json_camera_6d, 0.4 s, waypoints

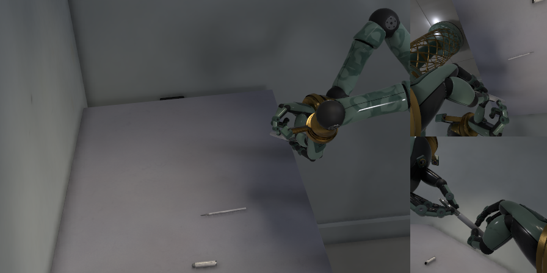R 165 1 1552, -51 83 -21, -71 -55 -44, 1, tips 16 28 91, 18 46 92, 5 38 52. L 195 10 1499, -45 -19 87, -45 -80 -40, 0, tips 14 -32 104, 18 -42 105, 4 -44 106. Camera 1022, -8 -86 -50
{"right": {"position": [0.165, 0.001, 1.552], "rotation": [0.480, 0.078, -0.874, -0.712, -0.547, -0.440], "gripper": 0.001, "thumb": [0.016, 0.028, 0.091], "index": [0.018, 0.046, 0.092], "middle": [0.005, 0.038, 0.052]}, "left": {"position": [0.195, 0.010, 1.499], "rotation": [-0.774, 0.570, -0.274, -0.447, -0.800, -0.400], "gripper": 0.000, "thumb": [0.014, -0.032, 0.104], "index": [0.018, -0.042, 0.105], "middle": [0.004, -0.044, 0.106]}}

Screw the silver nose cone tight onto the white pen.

{"right": {"position": [0.165, 0.002, 1.552], "rotation": [0.476, 0.092, -0.874, -0.709, -0.548, -0.444], "gripper": 0.001, "thumb": [0.017, 0.035, 0.088], "index": [0.018, 0.039, 0.088], "middle": [0.005, 0.038, 0.052]}, "left": {"position": [0.195, 0.010, 1.500], "rotation": [-0.865, 0.344, -0.366, -0.233, -0.920, -0.315], "gripper": 0.000, "thumb": [0.013, -0.038, 0.102], "index": [0.018, -0.039, 0.104], "middle": [0.004, -0.041, 0.103]}}
